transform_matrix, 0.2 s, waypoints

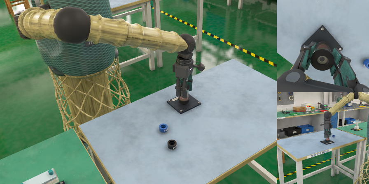R 547 286 79, -1 -1 -100, 55 -83 0, 48. Base. Camera 1416 -326 852, -74 33 -59, 46 88 -9
matrix: 0.835 0.551 -0.006 0.547 0.551 -0.835 -0.008 0.286 -0.009 0.004 -1.000 0.079; gripper: 0.048
base: 0.000 0.000 0.000

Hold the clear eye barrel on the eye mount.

matrix: 0.991 0.137 -0.008 0.547 0.137 -0.991 -0.005 0.285 -0.009 0.003 -1.000 0.078; gripper: 0.041
